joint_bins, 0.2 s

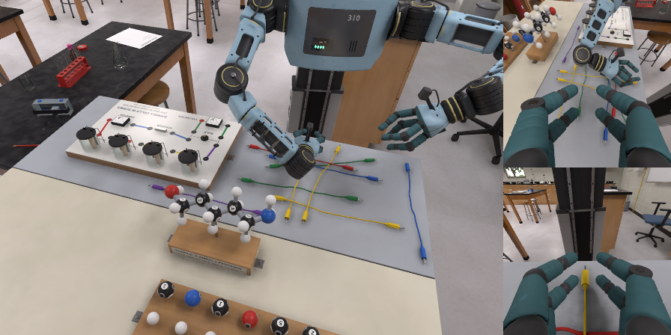R joints 65 21 -104 74 138 -97 -32, 261 -48 902, -93 20 -30, 21 98 0, 24, tips 19 -20 131, 19 20 131, -19 20 131, -19 -20 131. L joints 91 66 -95 107 -44 57 -156, 453 122 1078, -3 -79 -61, -100 3 0, 23, tips 19 20 131, 19 -20 131, -19 -20 131, -19 20 131. Torso joints 749. Base. Camera 1115 -182 1585, -71 -5 -70, -9 100 2

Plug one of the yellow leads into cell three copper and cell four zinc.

127 128 127 127 127 128 126 47 128 130 127 128 125 127 128 125 127 128 131 127 128 128 128 128 128 128 128 54 128 128 128 128 128 128 128 128 128 128 128 128 128 128 128 128
